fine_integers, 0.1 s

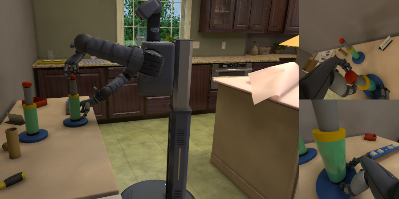R 491 -122 34, 33 49 -81, 88 -47 8, 56, tips 22 17 124, 24 89 126, 9 86 123, -10 41 64, -22 40 58. L 509 -87 292, 0 0 -100, -57 -82 0, 47, tips 15 -16 124, 24 -78 125, 6 -78 125, -10 -41 66, -21 -39 60. Base. Camera 109 1299 546, -4 -96 -27, -100 3 2
49116,-12208,3392,-23498,-14583,-8272,5567,2171,1715,12379,2378,8936,12554,940,8627,12323,-987,4073,6422,-2155,3953,5850,50867,-8674,29232,-30000,9314,-21,4719,1549,-1563,12443,2426,-7788,12535,628,-7776,12533,-971,-4072,6644,-2141,-3871,5986,0,0,0

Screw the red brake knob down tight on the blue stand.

48791,-12112,1702,-23494,-14503,-7793,6944,1462,494,12415,2381,8878,12552,649,8874,12535,-995,4084,6362,-2100,3961,5781,51096,-8675,29036,-29951,9484,32,4595,1545,-1725,12443,2376,-7629,12534,627,-7623,12535,-975,-4073,6587,-2122,-3869,5995,2,2,1
